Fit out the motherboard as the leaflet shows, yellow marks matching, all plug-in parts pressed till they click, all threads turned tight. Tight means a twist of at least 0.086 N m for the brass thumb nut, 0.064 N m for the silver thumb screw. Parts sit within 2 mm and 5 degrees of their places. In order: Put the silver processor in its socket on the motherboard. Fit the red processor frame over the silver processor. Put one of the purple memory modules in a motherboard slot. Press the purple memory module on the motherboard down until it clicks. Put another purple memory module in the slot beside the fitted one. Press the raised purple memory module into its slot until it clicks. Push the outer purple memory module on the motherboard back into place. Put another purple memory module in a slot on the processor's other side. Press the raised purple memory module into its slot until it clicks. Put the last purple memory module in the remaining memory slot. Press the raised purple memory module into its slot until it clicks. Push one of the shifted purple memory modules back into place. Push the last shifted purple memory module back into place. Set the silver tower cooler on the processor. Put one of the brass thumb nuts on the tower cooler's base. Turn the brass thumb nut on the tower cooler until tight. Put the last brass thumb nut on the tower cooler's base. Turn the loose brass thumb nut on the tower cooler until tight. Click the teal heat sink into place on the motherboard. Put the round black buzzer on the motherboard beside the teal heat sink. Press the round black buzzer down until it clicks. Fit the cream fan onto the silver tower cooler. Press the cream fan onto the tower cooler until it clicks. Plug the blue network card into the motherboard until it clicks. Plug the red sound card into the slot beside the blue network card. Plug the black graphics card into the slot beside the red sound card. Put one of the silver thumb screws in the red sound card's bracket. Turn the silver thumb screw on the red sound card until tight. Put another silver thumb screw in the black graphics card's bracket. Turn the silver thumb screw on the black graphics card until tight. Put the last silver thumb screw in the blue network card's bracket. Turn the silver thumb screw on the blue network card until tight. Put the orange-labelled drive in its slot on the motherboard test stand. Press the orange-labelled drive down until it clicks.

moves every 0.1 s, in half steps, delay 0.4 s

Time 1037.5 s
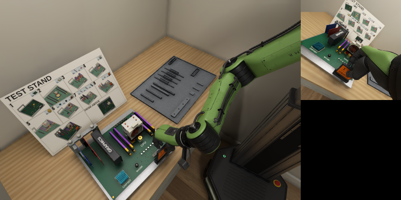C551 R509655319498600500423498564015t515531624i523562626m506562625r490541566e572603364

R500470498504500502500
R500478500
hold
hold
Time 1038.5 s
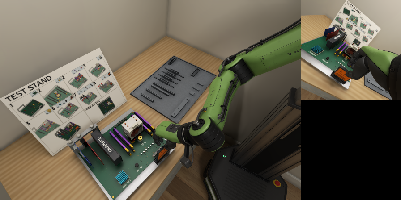C551 R509649319496600502423496564015t515531624i523562626m506562625r490541566e570602365

Rt497544464m498546473r494593495
Rt491524479i500511490r498555477
Rt493507495i499500501m500507493r500515489
Rt499492506i493477518m499482513r501495504
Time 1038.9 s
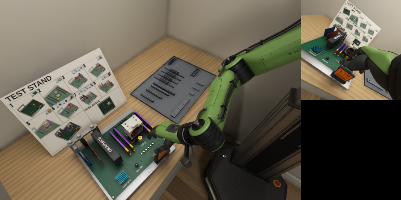C551 R509650319496600502423496564037t561559611i527615619m506607630r488551604e570602365

Rt494478513i490445529m499428519r503452521
Rt482465512i493422521m501399486r506411500
Rt470458501i498432506m503420455r507413461
Rt470465496i500460497m503466455r504451451
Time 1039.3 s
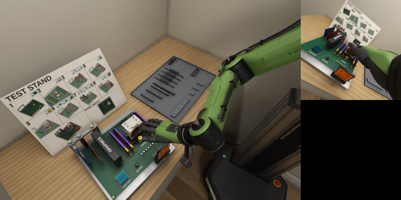C551 R509650319496600502423496564030t561601575i526641600m504652603r482642600e570602365

Rt482480493m501494479
Rt491490495m500499494r500498491
Rt496498497i501497499r500500494
R502502500t499499498
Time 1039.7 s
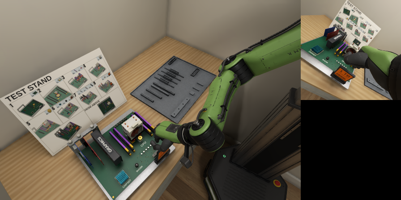C551 R509650319496600502423496564000t542568588i517564628m505550597r488552601e570602365

R508504500500498500500t499499498i500499500m500500499
R512506501498496500500r500500499
R508506500
R502506500500498500500t499500499
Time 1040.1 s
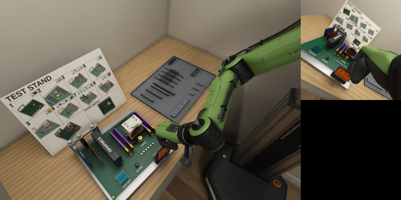C551 R509650319496600502423496564000t523545582i517549625m506543575r490540569e570602365

R500506500t499500500
R500506500500498500500
R500508500500496500500
R500510500
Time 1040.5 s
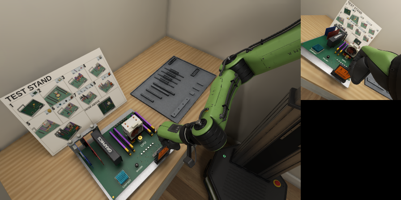C551 R510651319496600501422496563000t522544581i517548624m506543574r490540567e571602366

R500514500500498498500
R500518500500496498500
R500520500
R500522502500498498500
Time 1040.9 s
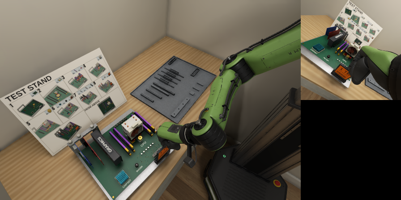C551 R510651319496600501421496561000t521544580i517547624m506543574r490540566e572602367

R500524502500498496500
R500526502500496496500i499503501
Ri499504501
hold
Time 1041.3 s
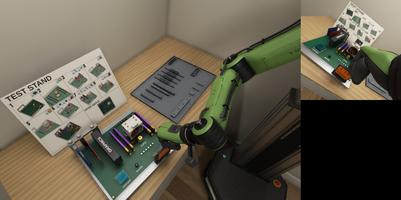C551 R510652319496600501420496559000t521544580i518545623m506543574r490540566e572602367

hold
R498520502502502496500i500502501
R500514502502506496500i499503501
R500504502502508498500
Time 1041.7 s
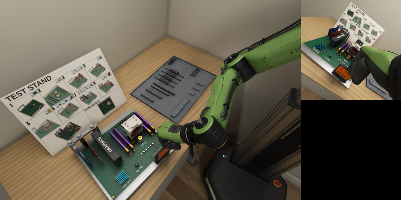C551 R510652319495600500419496558000t521544580i517546624m506543574r490540566e572602367

R500494502502508498500i499505501
R498474502502512500500i499505501
R500450500504516502500i499503501
R502428498504516504500i500502501
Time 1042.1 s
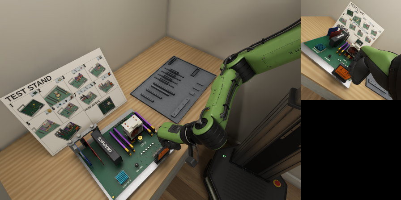C551 R511652319496600501420496559000t521544580i517546624m506543574r490540566e572603367

R502420496506514504500i500501500
R500444498504510502500i500499500
hold
hold
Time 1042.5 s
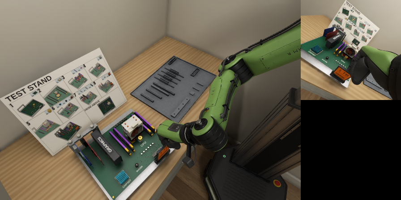C551 R510647319496600503425495566000t521544580i517548624m506543574r490540566e570602365

hold
hold
hold
R500482500500494506500
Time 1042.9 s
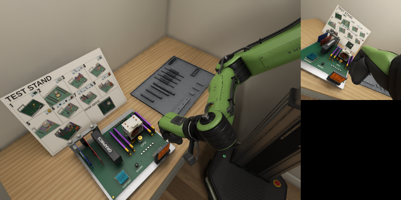C551 R510635318494600506430492571000t521544580i517548625m506543574r490540566e566600363

R502458500497488514500
R502432502497484524500
R504424502497482526500
R504448498497486518500
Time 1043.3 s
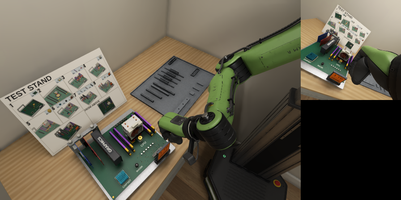C551 R510635319494600506430491571000t521544580i517548625m506543574r490540566e566599363

R502482498
hold
hold
R500500500
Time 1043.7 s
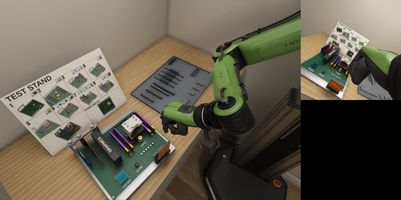C551 R510621319477597502424481562000t521544580i517548625m506543574r490540566e564594371

hold
hold
R502500502
hold
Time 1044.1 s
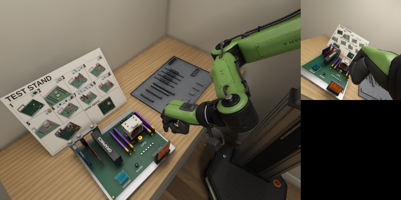C551 R510621319476597501424480561000t521544580i517548625m506543574r490540566e563592372

hold
R500498500
hold
Rt500501502i500503501m500500501
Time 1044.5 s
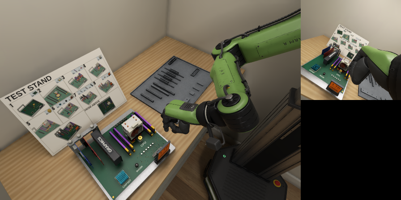C551 R510621319476597501424480562000t521544580i517548625m506543574r490540566e563592372

R500500500t499498518i499517504m499501512r500499505
Rt497481538i500533504m499510532r500501525
R500500500500500500500t495458540i502548499m498538546r498527550
Rt495448523i503535498m499559536r497555548
Ri502525496m499551517r497563526
Rt499482498i503513497m500528502r500535505
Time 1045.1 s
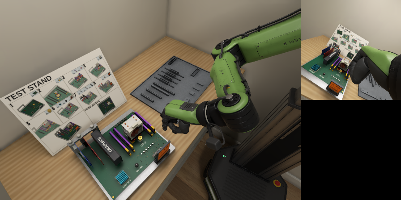C551 R510620319476597501424480562000t521544592i516559627m506543582r490539570e563592373

Rt500494498i502507498m500509499r501517498
Rr501507499
hold
hold
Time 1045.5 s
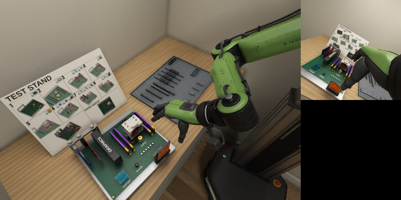C551 R510620319476597501424480562095t515492624i519601626m504602626r487597624e563592373

hold
hold
hold
hold
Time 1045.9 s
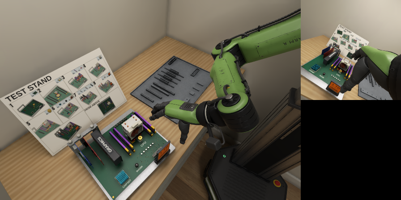C551 R510620319476597501424480562096t515488623i521606624m504606625r488607622e563592373

hold
hold
hold
hold
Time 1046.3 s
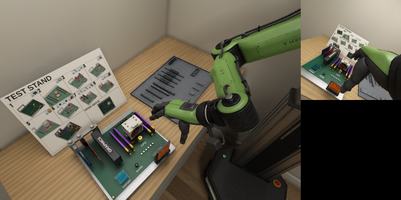C551 R510620319476597501424480562096t515488623i521606624m504606625r488607622e563592373

hold
hold
hold
hold
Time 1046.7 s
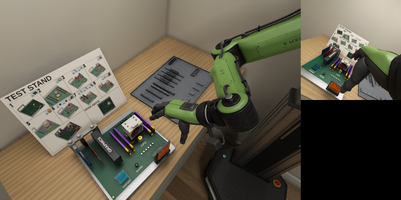C551 R510620319476597501424480562096t515488623i521606624m504606625r488607622e563592373

done
